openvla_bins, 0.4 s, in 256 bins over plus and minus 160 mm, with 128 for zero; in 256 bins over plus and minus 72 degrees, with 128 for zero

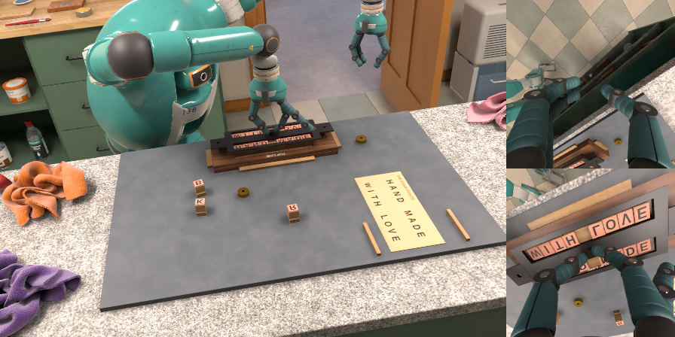R 46 -97 1242, 10 80 60, 98 2 -19, 52, tips 0 -13 146, 12 9 148, -12 102 130. L 338 -313 1446, 9 80 59, 79 30 -54, 30, tips 0 24 146, 12 -23 147, -12 -23 147. Base. Camera 1605, -9 -80 -60

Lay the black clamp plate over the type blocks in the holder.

129 131 129 128 128 128 75 128 128 128 128 128 128 128 128 128 128 128 128 128 128 128 63 128 128 128 128 128 128 128 128 128 128 128 128
